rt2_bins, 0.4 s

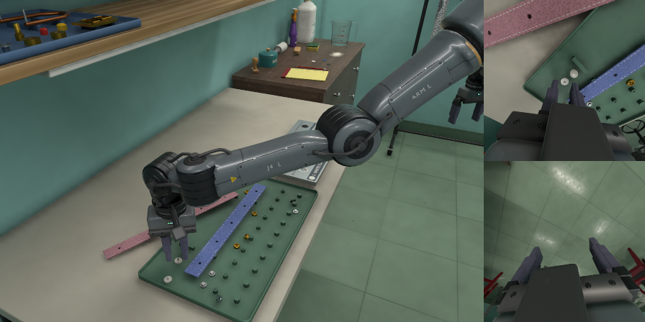R 527 -268 46, 0 0 -100, 0 -100 0, 94. L 93 848 38, 0 0 -100, -7 -100 0, 25. Base. Camera -502 835 627, 83 -19 -52, -23 -97 -1

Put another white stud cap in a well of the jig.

0 128 128 128 128 128 128 0 129 128 121 128 128 116 188 128 128 128
